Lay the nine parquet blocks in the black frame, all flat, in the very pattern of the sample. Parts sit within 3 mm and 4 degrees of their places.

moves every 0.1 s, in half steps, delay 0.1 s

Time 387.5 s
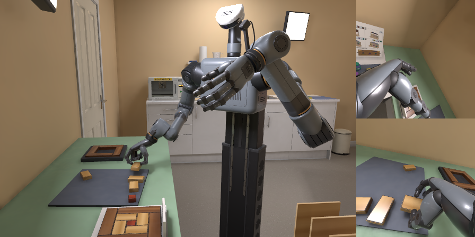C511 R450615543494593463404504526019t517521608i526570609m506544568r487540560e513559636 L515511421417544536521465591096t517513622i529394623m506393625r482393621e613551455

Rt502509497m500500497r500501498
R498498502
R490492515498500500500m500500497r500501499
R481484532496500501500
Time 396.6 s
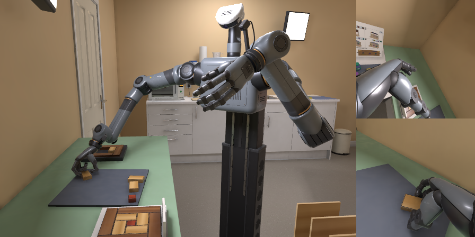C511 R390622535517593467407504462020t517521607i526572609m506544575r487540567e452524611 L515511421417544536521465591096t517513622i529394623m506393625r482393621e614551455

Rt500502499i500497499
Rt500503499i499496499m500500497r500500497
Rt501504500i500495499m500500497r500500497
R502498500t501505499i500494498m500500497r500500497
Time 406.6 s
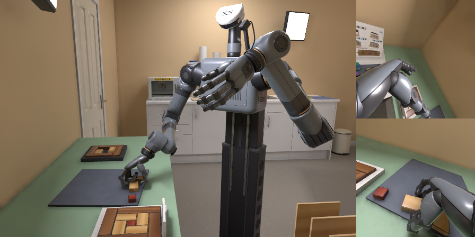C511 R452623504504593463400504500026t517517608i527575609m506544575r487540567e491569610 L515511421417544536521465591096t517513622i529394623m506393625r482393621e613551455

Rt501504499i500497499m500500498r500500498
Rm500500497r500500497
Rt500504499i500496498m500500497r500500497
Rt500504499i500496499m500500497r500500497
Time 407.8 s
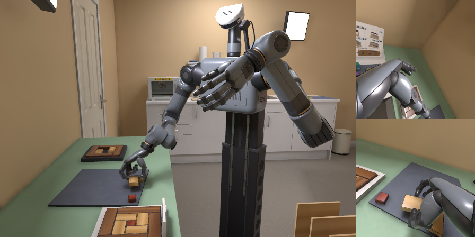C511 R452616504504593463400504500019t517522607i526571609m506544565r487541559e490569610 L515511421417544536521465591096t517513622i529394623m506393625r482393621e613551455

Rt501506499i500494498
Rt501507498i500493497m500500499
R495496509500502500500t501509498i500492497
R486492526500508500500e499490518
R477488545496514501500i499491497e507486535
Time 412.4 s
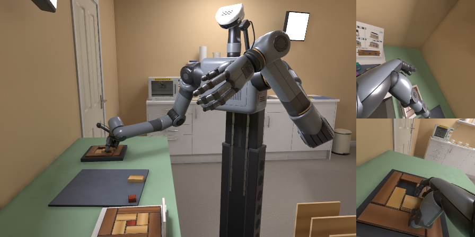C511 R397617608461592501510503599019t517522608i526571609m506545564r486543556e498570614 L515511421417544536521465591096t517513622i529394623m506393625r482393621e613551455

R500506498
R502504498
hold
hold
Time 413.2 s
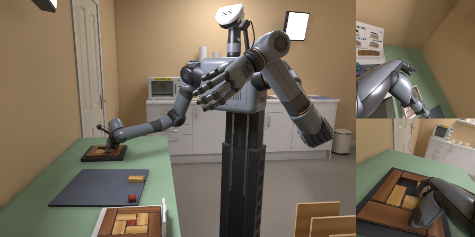C511 R397619608461592501509503599019t517523608i526572609m506545564r486543556e498571613 L515511421417544536521465591096t517513622i529394623m506393625r482393621e613551455

Rt499497500i500502500
Rt499496500i500503500m500500501
Rt500497500m500499505r500498504
Rm500500506r500499505
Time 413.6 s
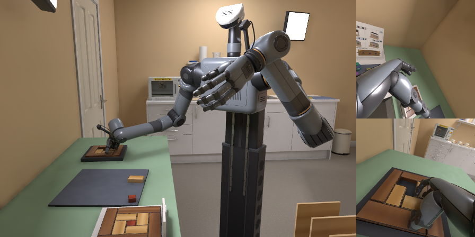C511 R397619608461592501510503599024t517519608i526574609m506545564r486543557e498571613 L515511421417544536521465591096t517513622i529394623m506393625r482393621e613551455

R500496500t500497500i500502500m500500506r500499505
R505484493500494500500t500497500i500503500m500500506r500499505
R511474483500486502500m500500505r500499505
R520476473499476506500r500499504e528494528
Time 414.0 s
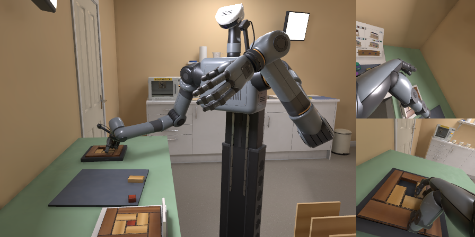C511 R398617606461592499506503600028t517516608i527577609m506544572r487541563e499571614 L515511421417544536521465591096t517513622i529394623m506393625r482393621e614551455

R528482464501470510500e539492536
R530486464500468514500m500500501
R527492466498468516500
R525494467495468518500
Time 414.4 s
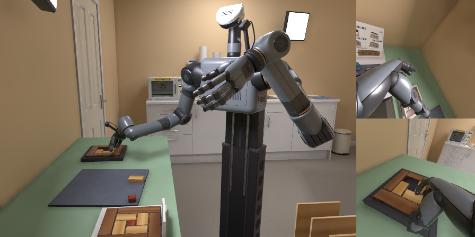C511 R404613598455589490484503599029t517516608i527578609m506544575r487540566e507569621 L515511421417544536521465591096t517513622i529394623m506393625r482393621e614551455

R523496469493470519500
R520496473493470519500e543478537
R520498475493470519500e539476536
R520498475491470519500e538476534
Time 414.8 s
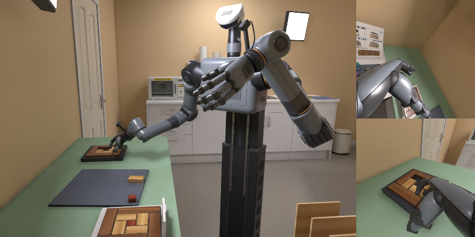C511 R408612591447581475460503592029t517516608i527578609m506544575r487540566e517566628 L515511421417544536521465591096t517513622i529394623m506393625r482393621e613551455

R520498473489470517500e534476529
R518498474490468515500e528474528
R518498474492466511500
R518498472495464507500
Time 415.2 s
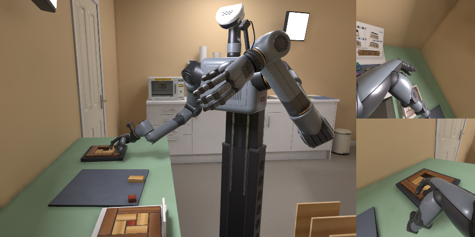C511 R413612584447573457440503580029t517516608i527578609m506544575r487540566e524560634 L515511421417544536521465591096t517513622i529394623m506393625r482393621e613551455

R518498472495464503500
R516498472498464502500e494468529
R516498472500464502500e485466530
R516498472500462500500
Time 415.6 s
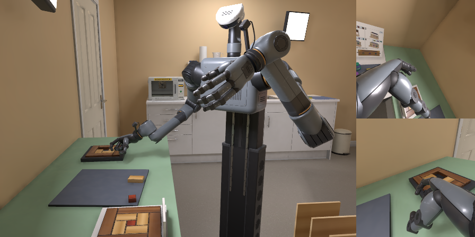C511 R417612577459571443420503560029t517516608i527578609m506544575r487540566e525554640 L515511421417544536521465591096t517513622i529394623m506393625r482393621e613551455

R516498472500462500500
R516498472500464500500
R516500470500464500500
R515500470500464500500
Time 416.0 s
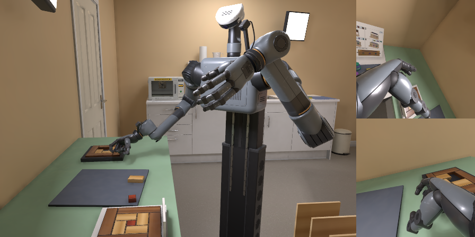C511 R421612570476571434407503536029t517516608i527578609m506544575r487540566e521548645 L515511421417544536521465591096t517513622i529394623m506393625r482393621e614551455

R514500472500464500500
R514500472500464500500
R515500470500464500500
R515498468500462500500
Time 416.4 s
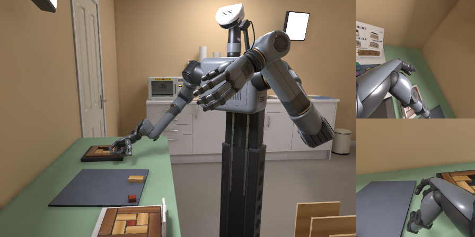C511 R425612563495572430400503510029t517516608i527578609m506544575r487540566e514543648 L515511421417544536521465591096t517513622i529394623m506393625r482393621e614551455

R515500468500462500500
R515500468500464498500
R517500468500464500500
R517500468500464500500
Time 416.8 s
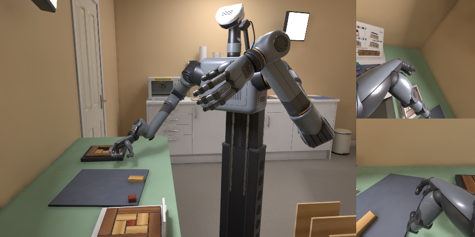C511 R430612556515572432402503481029t517516608i527578609m506544575r487540566e503537649 L515511421417544536521465591096t517513622i529394623m506393625r482393621e614551455

R517502466500464500500
R517502466502464500500
R517500464504464501500e448488480
R517500464506464503500e447486478
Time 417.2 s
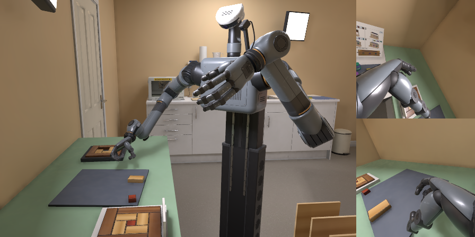C511 R434613550533572439410504456029t517516608i527578609m506544575r487540566e492534647 L515511421417544536521465591096t517513622i529394623m506393625r482393621e614551455

R519502464509466505500e443478476
R519502464513468508500e443474474
R519500466513468510500e447474472
R521500465512468512500
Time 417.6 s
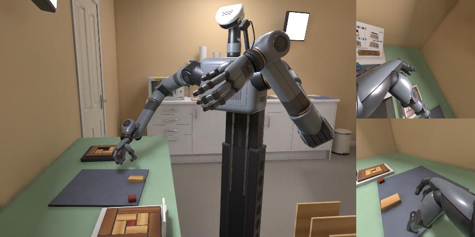C511 R438614542543578455424504435029t517516608i527578609m506544575r487540566e480530641 L515511421417544536521465591096t517513622i529394623m506393625r482393621e613551455

R521502465514468514500
R521502465514468516500
R522502463512470516500
R526504461510470516500
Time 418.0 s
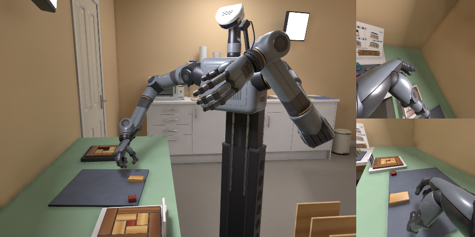C511 R443614536543587474442504419029t517516608i527578609m506544575r487540566e469525634 L515511421417544536521465591096t517513622i529394623m506393625r482393621e613551455

R526504459508468515500
R528506458506466513500
R529508456504466511500
R526510459503472507500
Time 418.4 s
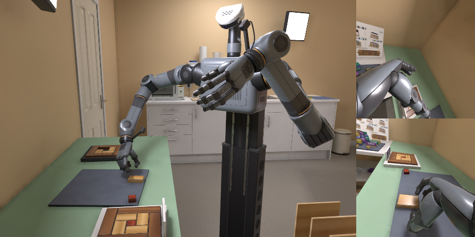C511 R448616527538592489462504407029t517516608i527578609m506544575r487540566e460523625 L515511421417544536521465591096t517513622i529394623m506393625r482393621e613551455

R523510467501478504500
R515506482500486502500
R505500495500496500500
R500498500
